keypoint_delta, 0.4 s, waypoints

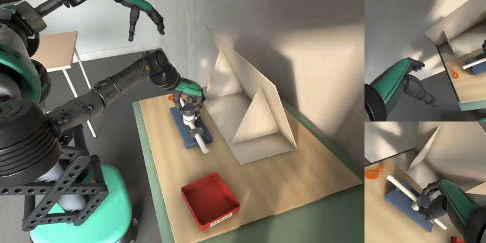R -1 440 548, 0 100 0, 89 0 45, 30, tips 15 26 124, 25 70 125, 5 71 125, -10 40 59, -21 40 54. L -139 273 766, 0 100 0, -89 0 -46, 96, tips 15 12 123, 21 -106 124, 4 -106 125, -13 -107 122, -28 -104 102. Camera 533, -3 67 74, 100 5 0

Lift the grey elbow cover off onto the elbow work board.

R499480497512501508486501494t504532488i497481495m500481493r500501498l500501498 L500500500
